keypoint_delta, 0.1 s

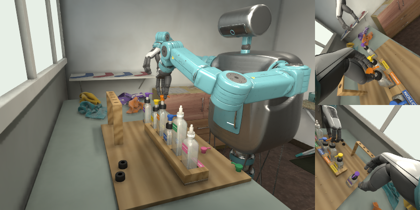R -19 135 1144, 12 98 -16, -79 0 -61, 44, tips 15 17 124, 24 77 125, 6 76 126. L 30 207 870, 1 100 1, 38 1 -92, 19, tips 15 -28 124, 25 -61 125, 6 -63 124. Base. Camera 447, 0 28 96, 100 -2 0

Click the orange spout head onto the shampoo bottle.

R500500500496500497503500503t500500500m500500500 L498499499502500497499500505t500502500i500498500m500498500 B500500500
